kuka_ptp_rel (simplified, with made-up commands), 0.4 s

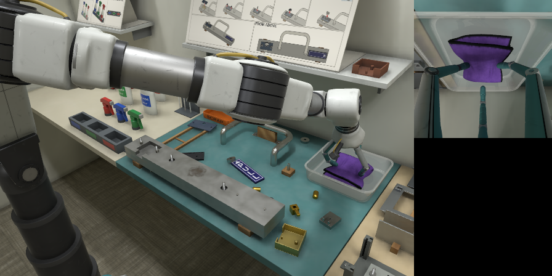R joints 67 50 -95 59 79 -36 -41, 743 -523 39, 47 -1 -88, 47 85 24, 74, tips 0 -43 199, 38 23 199, -38 22 200. Torso joints 451. Base. Camera -146 -768 672, 61 59 -52, 66 -75 -8

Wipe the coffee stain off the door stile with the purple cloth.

PTP_REL {A1 0.13, A2 0.34, A3 -0.72, A4 0.58, A5 -0.10, A6 0.46, A7 0.56}
GRIP(38.5)
SET_thumb({thumb_x 0.0, thumb_y 15.4, thumb_z 0.1})
SET_index({index_x -11.4, index_y -6.4, index_z 0.1})
SET_middle({middle_x 14.1, middle_y -7.6, middle_z 0.1})
